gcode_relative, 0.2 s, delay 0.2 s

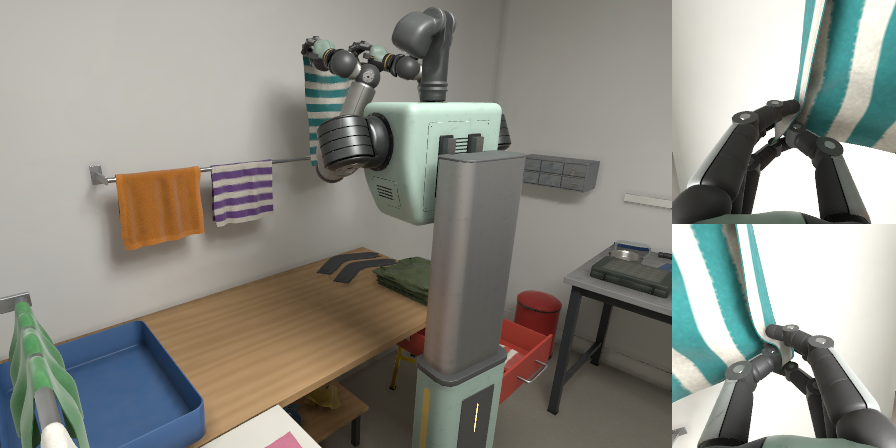R 640 -160 1705, 90 36 26, -24 -10 97, 0, tips 0 0 143, 23 -10 142, 0 13 150, -23 -12 139. L 606 34 1700, 97 -4 25, 25 -1 -97, 0, tips 0 0 142, 23 8 143, 0 -12 150, -23 11 140. Base. Camera -687 726 1550, 81 -50 -30, -52 -85 1

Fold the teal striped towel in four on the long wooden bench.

T2 G91 G1 X0.0 Y0.0 Z0.0 A0.0 B0.0 C0.0 S0.5
